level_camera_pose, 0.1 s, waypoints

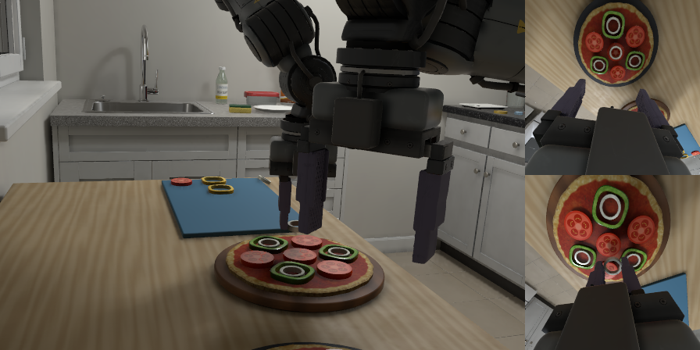R 65 246 759, 0 100 0, -100 0 -1, 33. L 94 146 431, 0 100 0, -83 0 56, 94. Base. Camera 1180, 1 23 97, 100 -4 0
R516561440500600500400500499033 L524537358500600500417500556094 B500500500

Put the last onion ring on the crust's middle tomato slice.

R517563433500600500400500499032 L523537358500600500418500557094
